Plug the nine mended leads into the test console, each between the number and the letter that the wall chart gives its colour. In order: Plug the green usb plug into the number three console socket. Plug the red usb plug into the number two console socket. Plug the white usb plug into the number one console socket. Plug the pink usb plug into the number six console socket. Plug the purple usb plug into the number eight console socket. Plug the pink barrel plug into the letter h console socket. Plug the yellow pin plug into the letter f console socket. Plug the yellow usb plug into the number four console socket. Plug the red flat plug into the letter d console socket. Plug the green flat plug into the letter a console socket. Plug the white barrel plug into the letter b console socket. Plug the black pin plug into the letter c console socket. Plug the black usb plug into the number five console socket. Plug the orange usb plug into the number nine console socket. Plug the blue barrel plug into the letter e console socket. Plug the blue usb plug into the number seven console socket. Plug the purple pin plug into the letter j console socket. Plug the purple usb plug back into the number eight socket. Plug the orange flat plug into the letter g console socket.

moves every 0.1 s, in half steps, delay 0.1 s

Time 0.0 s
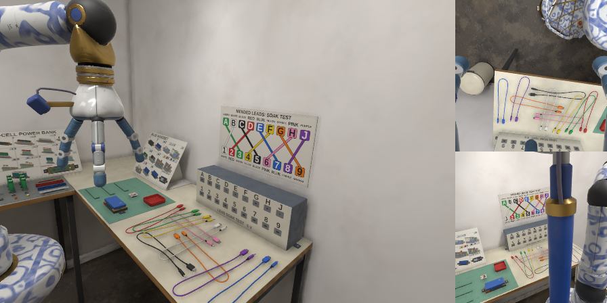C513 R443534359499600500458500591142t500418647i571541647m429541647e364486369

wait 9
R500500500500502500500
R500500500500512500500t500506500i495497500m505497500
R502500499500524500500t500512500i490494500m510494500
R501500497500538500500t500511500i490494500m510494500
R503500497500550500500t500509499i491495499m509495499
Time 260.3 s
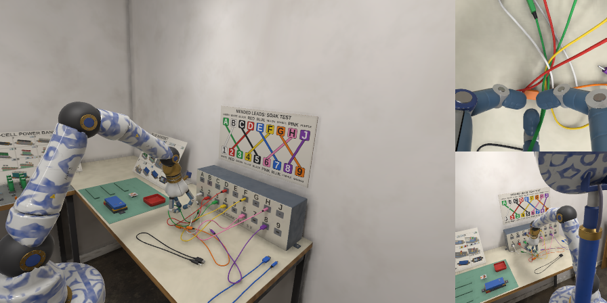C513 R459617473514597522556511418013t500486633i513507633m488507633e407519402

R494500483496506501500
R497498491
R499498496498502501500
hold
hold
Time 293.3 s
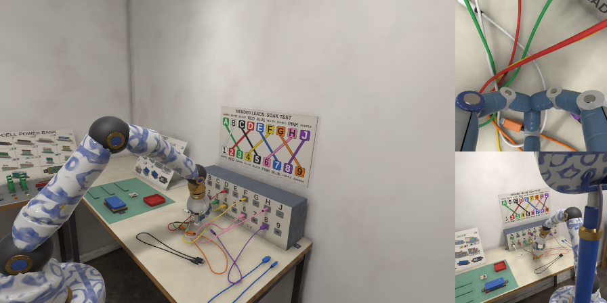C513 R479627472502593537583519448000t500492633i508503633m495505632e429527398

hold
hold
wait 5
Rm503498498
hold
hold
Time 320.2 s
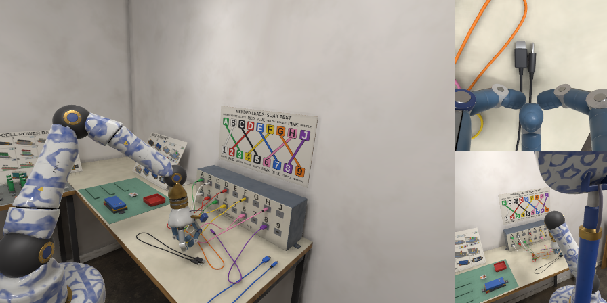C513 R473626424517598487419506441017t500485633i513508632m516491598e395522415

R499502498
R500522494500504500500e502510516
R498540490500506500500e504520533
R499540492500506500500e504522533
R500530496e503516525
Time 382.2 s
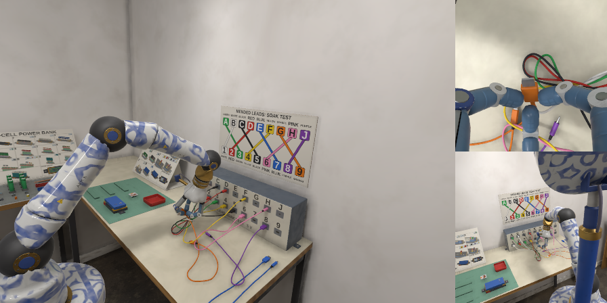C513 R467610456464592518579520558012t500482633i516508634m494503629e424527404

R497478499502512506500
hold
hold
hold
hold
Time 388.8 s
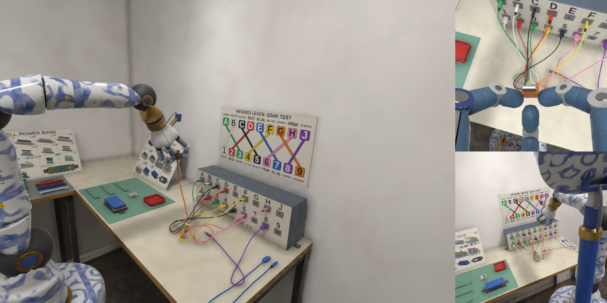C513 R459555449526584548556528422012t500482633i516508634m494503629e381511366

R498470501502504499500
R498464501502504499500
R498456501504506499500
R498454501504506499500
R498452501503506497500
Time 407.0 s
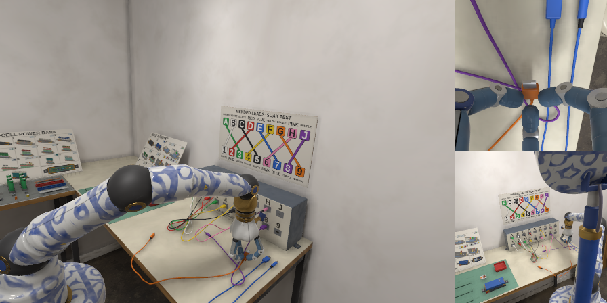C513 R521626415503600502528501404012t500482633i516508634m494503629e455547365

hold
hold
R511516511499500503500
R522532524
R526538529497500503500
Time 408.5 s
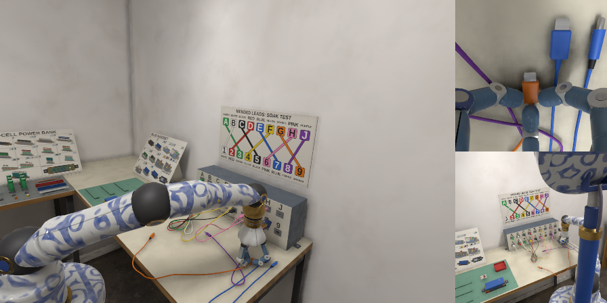C513 R527636422500600500528500404012t500482633i516508634m494503629e463560373

Rt500495500i503503499m487508504
Rt500495499i504504498
Ri504503499
Rt500499500i502501500
hold
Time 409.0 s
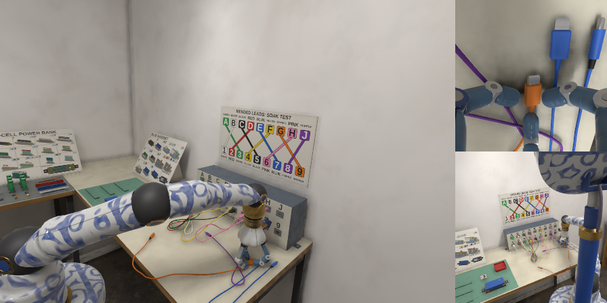C513 R527636422500600500528500404027t500478632i519512632m482510633e463560373

Rm499501500
hold
hold
R500496500
R500490500
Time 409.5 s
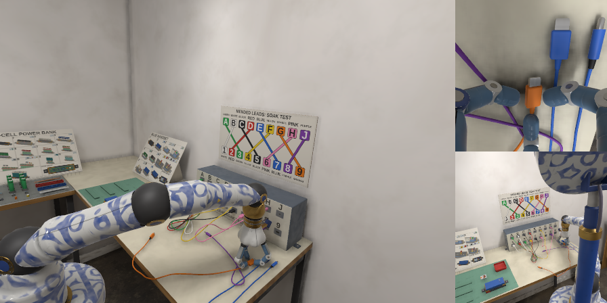C513 R527635422500600500528500404028t500478633i519511632m481511633e463560373

R497482497504500492500
R493478492510500486500
R493482492508500488500
hold
hold
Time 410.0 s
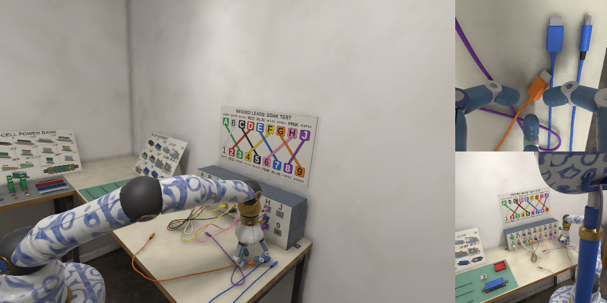C513 R526632421507600505528503404028t500478633i519511632m481511633e460554367

hold
hold
R493490494506500493500t500505500i496498500m504498500
R486482486511498485500
R482482481511498485500t500505500i496497500m504497500
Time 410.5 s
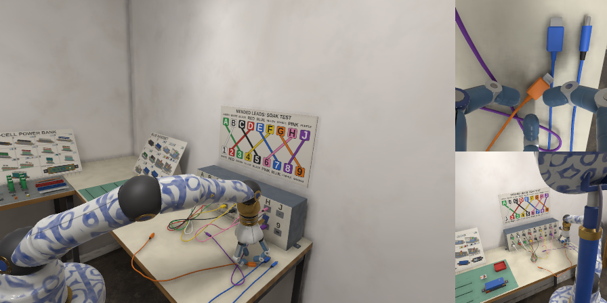C513 R526630420511599508528504404024t500480633i518511632m483510633e457550362

R484492485510500492500t500504500i496497500m504497500
R490498491t500504500i496497500m504498500
Rt500501498i497498498m503498498
R500498500500500500500t500506496i491495494m509495494
Rt500501499i498499499m502499499
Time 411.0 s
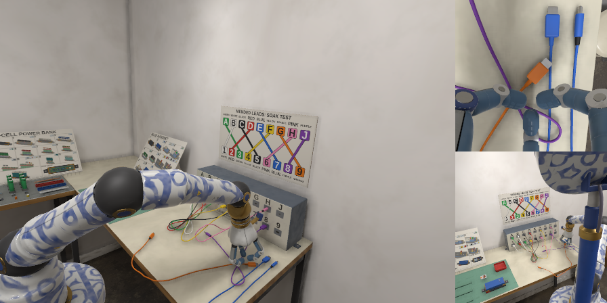C513 R523629417516598513529508405012t500486632i512507631m488507632e453546357

Rt500502500i498499500m507496501
Ri500500501m509495496
Rm512493489
R500500500m511494489
Rm511494488
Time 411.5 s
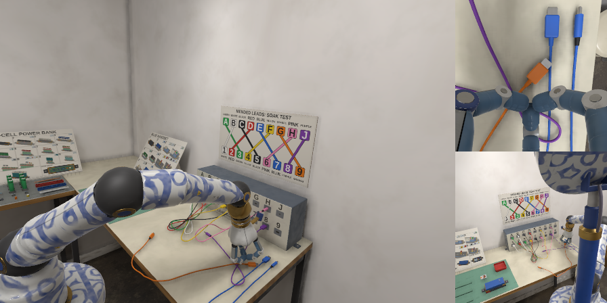C513 R523629417516598513529508405001t500488631i510505630m497501628e453546357

Rm511494488
Rm511494488
Rm511494488
Rm511494488
Rm511494488
Rm511494487
Rm510495487
Rm508496486
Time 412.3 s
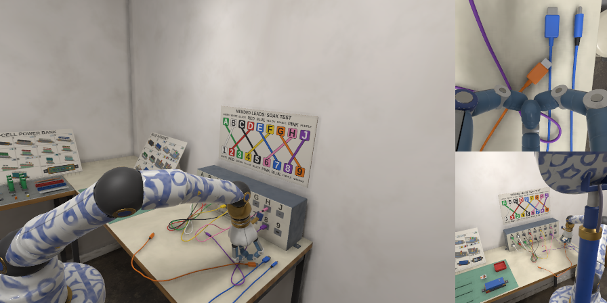C513 R523629417516598513529508405006t500488631i509505631m508495617e453546357

Rt500498501i503502502m496503504
Rt500497501i504503502m476513520
Rm476514520
Rt500498501m481511515
hold
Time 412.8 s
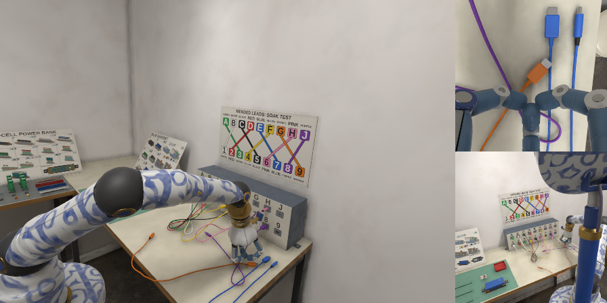C513 R523629417516598513529508405008t500486632i512507632m493504628e453546357

hold
Rm507496501
Rm511494494
Rm512493489
Rm512493489
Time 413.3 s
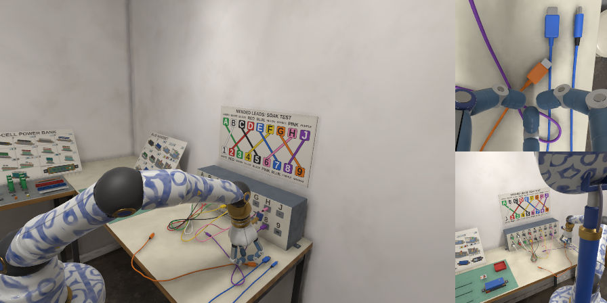C513 R523629417516598513529508405008t500485633i513508632m495503630e453546357

Rm510494488
Rm509494487
Rm509495487
Rm508496486
Rm507496486
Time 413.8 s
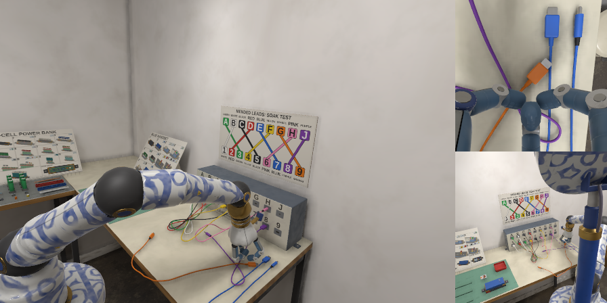C513 R523629417516598513529508405012t500485633i513508632m510494611e453546357

Rm506496487
Rm505497491
hold
R500500500500502500500
R499500503500514500500
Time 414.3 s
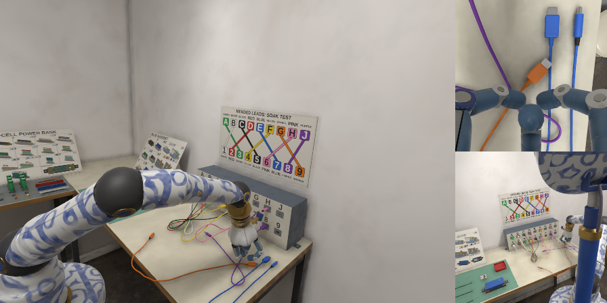C513 R523629417516598513529508405018t500485633i513508632m518490596e453546358

R500500504500526500500
R498502505500530500500
R498502505500532500500
R498502505500532500500
R498504507500532500500
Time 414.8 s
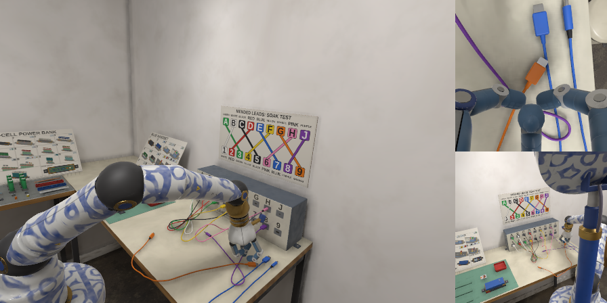C513 R523629418519598509505508400018t500485633i513508632m518490595e452543362

R500504506500532500500
R500504506500532500500
R498506505500532500500
R498508505500534500500
R498508507500534500500
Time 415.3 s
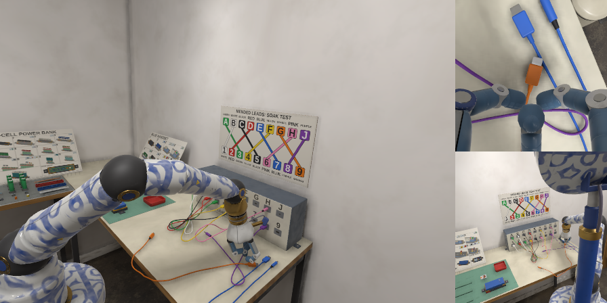C513 R522631420521598503474508404018t500485633i513508632m518490595e452542368

R500510506500530500500
R501516502500518500500
R500520500
R500520500
R500514500
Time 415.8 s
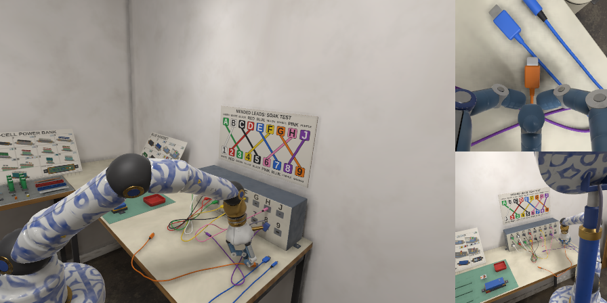C513 R522635420521598499458508410018t500485633i513508632m518490595e453543371

R502508499
R503504501
R504502500
R504502500
R502504499
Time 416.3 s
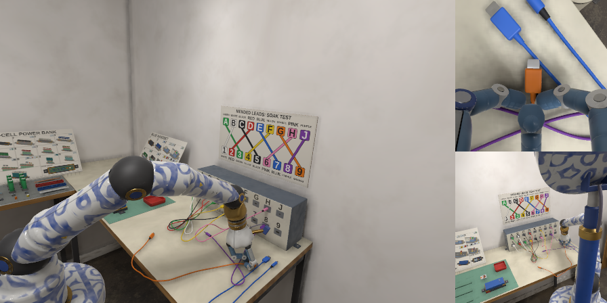C513 R523637421521598499458508410018t500485633i513508632m518490595e454544371

R500506500
R500504500
hold
hold
R500504500
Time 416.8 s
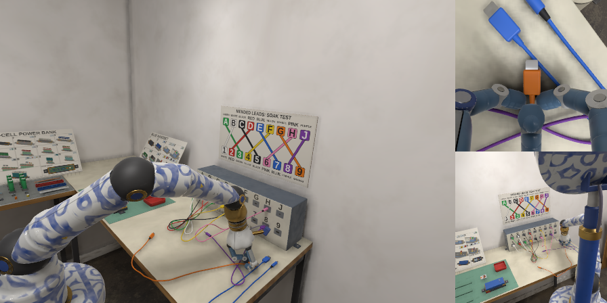C513 R523638421521598499458508410018t500485633i513508632m518490595e454545371

R500506500
hold
hold
Rt500505501i497497501m478512537
R502502499
Ri496497501
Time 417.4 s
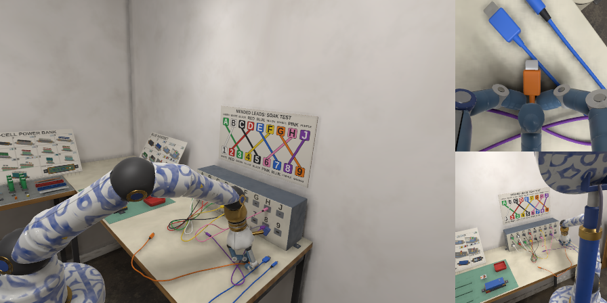C513 R523638421521598499458509410010t500488632i511507632m512493614e454545371

R503502501t500505500i496497500m491505511
R504504500i495496499m493503510
Rt500506499i495496499
Rt500506499i495495499
R502508499t500507498i494494498
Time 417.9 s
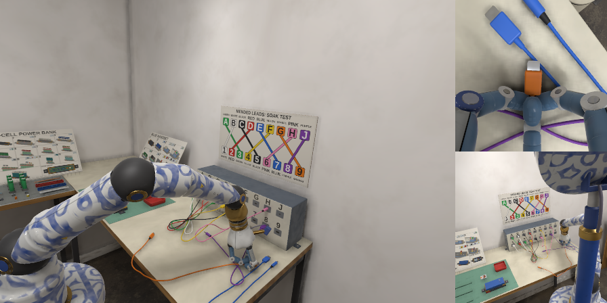C513 R524637421521598499458509410003t500491634i509508635m507497624e454545371

Rt500508498i498496498
hold
Rt500505496i495494495m497500504
Rt500503497m505494492
hold
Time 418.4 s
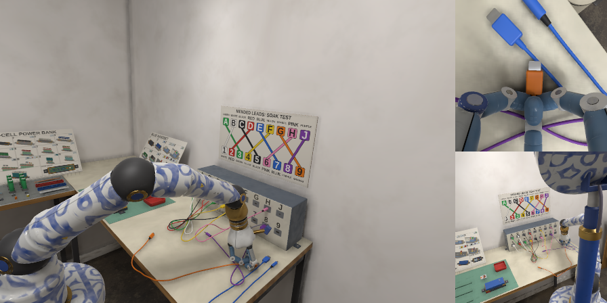C513 R524637421521598500458509410002t500493635i508508635m508498624e454545371

Ri496495497m505495492
Rt500503499i498496498m505496491
Ri498496499m505497492
Rm505497491
Rt500502499i498497499m504498492
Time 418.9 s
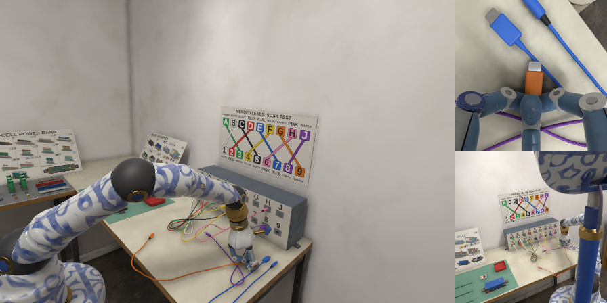C513 R524637421521598500458509410008t500493634i507507634m516491611e454545371

Rm502499493
hold
hold
R499488498
R499466498
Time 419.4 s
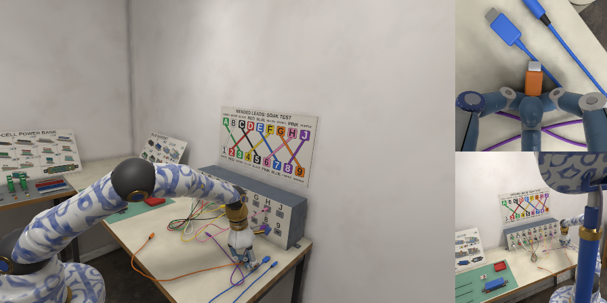C513 R524637421521598499458508410010t500492634i507507634m519489603e454545371

R500438500m500500496
R500422500t500503498
R506416504500492496500m500500496
R513418512501484491500m500500496
R516436515502476489500t500503497m500500496
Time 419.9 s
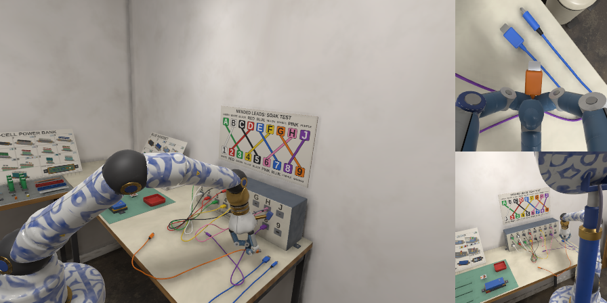C513 R525619421523597501462510408010t500492634i507507634m518489599e449539370

R518456513503470486500
R516468509504468483500
R514472510506468483500
R514474508507468485500
R515476507507468485500
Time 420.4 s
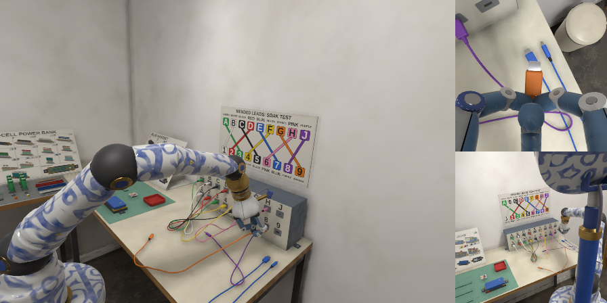C513 R530608425535593512490517402010t500492634i507507634m518489596e446537365

R516480509510468486500
R516484509510468488500
R519494512512468487500
R523506517512468487500
R531532525511472489500
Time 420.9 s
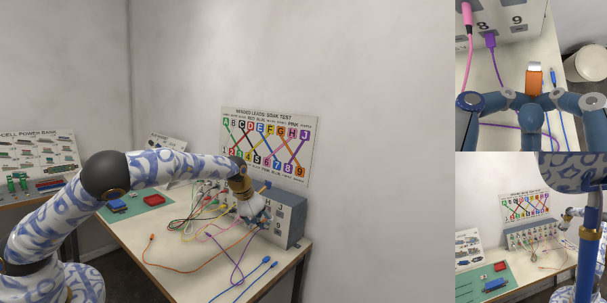C513 R535604429539586532522525406010t500492634i507507634m518489596e449541356

R538558533511476489500
R539578535508484493500
R533582532505492496500
R525570527503496497500
R518554519
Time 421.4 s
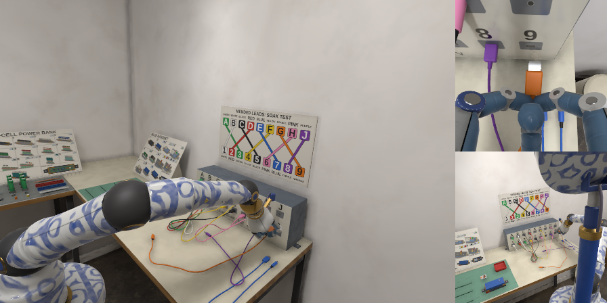C513 R544621437538582544539529412010t500492634i507507634m518489596e460556358

R511534511502498499500
R507522508
R506514504
R503508503
hold
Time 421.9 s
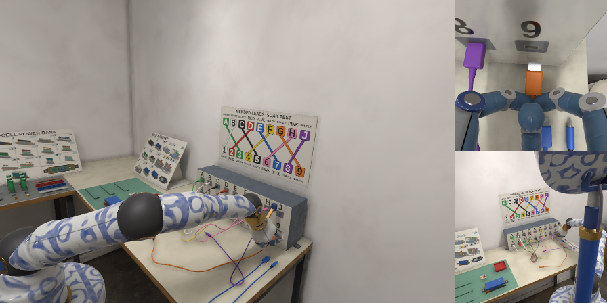C513 R546629440538581545540530413010t500492634i507507634m518489596e462561360

hold
hold
R501500502
R503504509
R504508518
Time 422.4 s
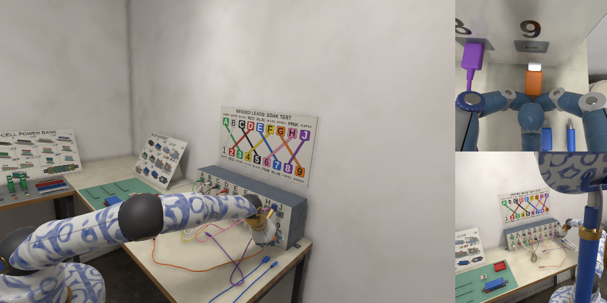C513 R546629440538581545540530413010t500492634i507507634m518489596e463561361

R506506515
R505502507
R506498504
R505498507
R504496505
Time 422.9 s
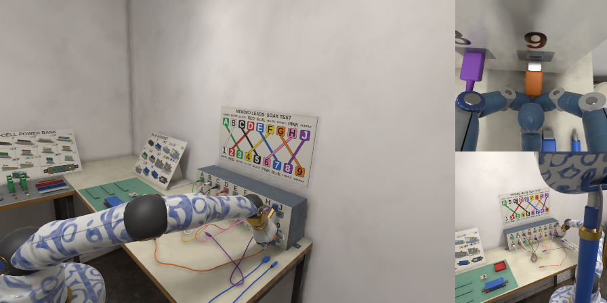C513 R548630443538581545540530413010t500492634i507507634m518489596e464563364

R503494503
R503492503
R501490502
R501488502
R503486501
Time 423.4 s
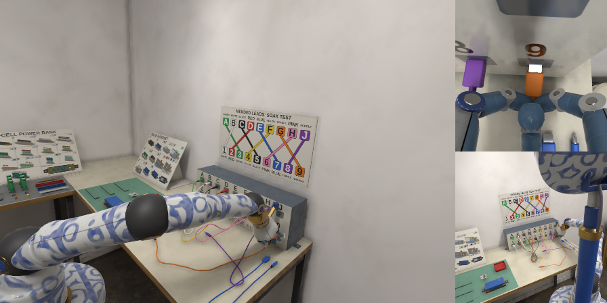C513 R548629444538581545540529413010t500493633i506507634m518489596e464562364

R503486503498500501500
R503484503
R504484505i500496500
R506484504500500500500
hold
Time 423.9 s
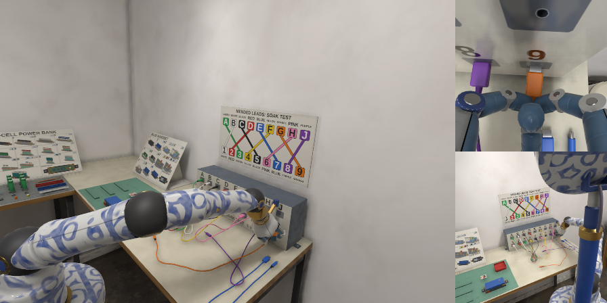C513 R548626444537582544540529413009t500493633i506508633m518489596e463561365

hold
hold
R508498505
R511498507
R514496510
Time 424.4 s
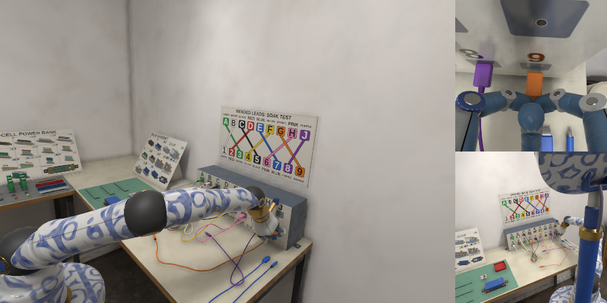C513 R548625444537582544540528413010t500493633i506508633m518489596e463561365

R518498513
R518498515
R516498513
R518496513
hold
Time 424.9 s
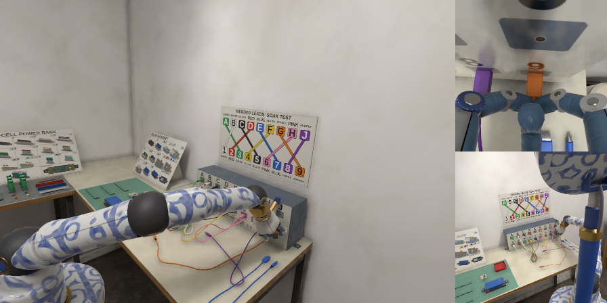C513 R549624445537582544540529413010t500493632i506509633m518489596e464563367

R516498509t500501499
R510498505
R504500500
hold
hold
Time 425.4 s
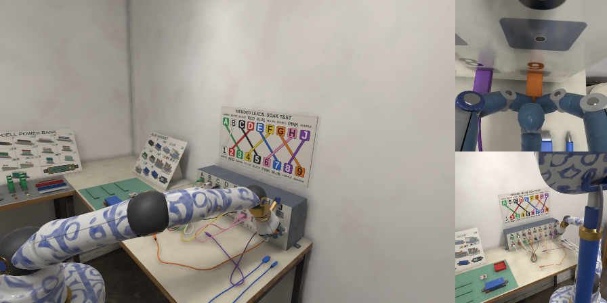C513 R549624445537582544540529413010t500492632i507508633m518489596e464562366

hold
Rt500494499i505503500
Rt500494500i509502505
R503498503t500494500i511500505
Rt500493501i512499505
Rt500493502i512499505
